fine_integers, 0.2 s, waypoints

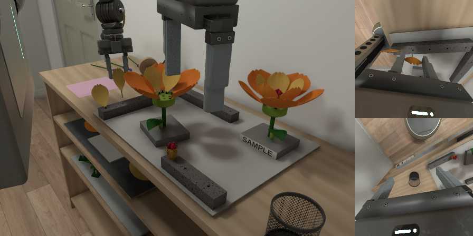R 343 -217 1243, 0 0 -100, 0 100 0, 110. L 374 451 1024, 0 -22 -98, 100 -3 0, 44. Base. Camera 201 -524 1371, 33 82 -47, 93 -37 1
34264,-21701,124290,7,31405,26,11000,37450,45090,102407,21327,20722,-2337,4363,0,0,0

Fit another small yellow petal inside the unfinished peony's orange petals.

34272,-21790,124218,7,31401,32,11000,38838,42291,112218,25464,16132,-1761,4174,7,-1,-4
